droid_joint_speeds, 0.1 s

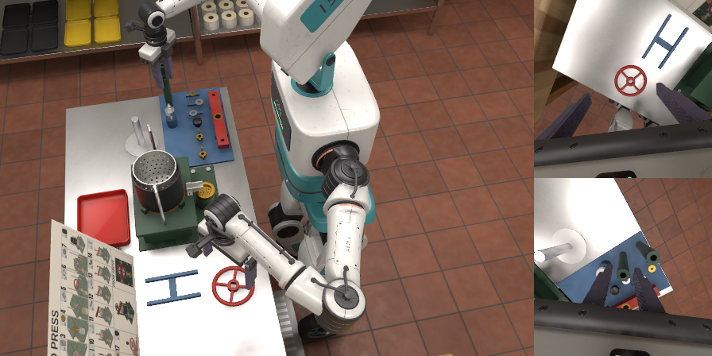R joints 104 76 -106 100 93 -88 65, 425 -433 152, 0 0 -100, -66 -75 0, 41. L joints 102 74 -91 128 100 -97 -87, 340 300 205, 0 0 -100, 62 -79 0, 128. Torso joints 388. Base. Camera 388 879 1409, -13 -56 -82, -98 22 1

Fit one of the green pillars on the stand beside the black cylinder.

[-0.07, 0.00, -0.03, 0.00, -0.03, 0.09, 0.00, 0.68, 0.00, 0.00, 0.00, 0.00, 0.00, 0.00, 0.00, 0.00, 0.000, 0.000, 0.000, 0.00]
